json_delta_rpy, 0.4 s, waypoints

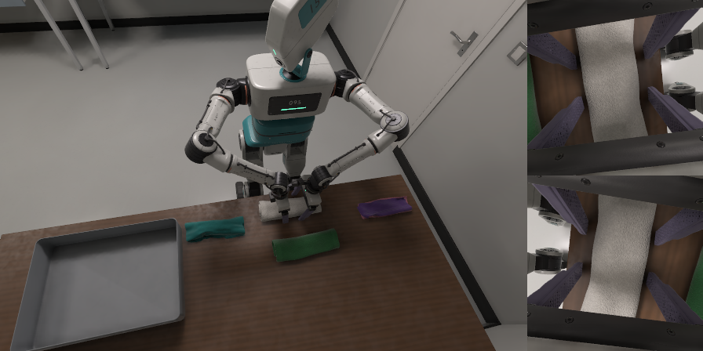R 419 -65 820, 0 17 -98, 100 1 0, 114. L 419 9 821, 0 -17 -99, -100 -2 0, 114. Base. Camera 852 -302 1888, -49 15 -86, 19 98 6

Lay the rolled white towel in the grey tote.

{"right": {"position": {"x": -0.3, "y": -46.6, "z": -0.8}, "rotation": {"roll": -2.0, "pitch": -0.2, "yaw": -0.1}}, "left": {"position": {"x": -1.7, "y": 46.8, "z": -1.0}, "rotation": {"roll": 1.8, "pitch": 0.0, "yaw": -0.1}}, "base": {"forward": 0.1, "left": 0.0, "turn_left": 0.0}}
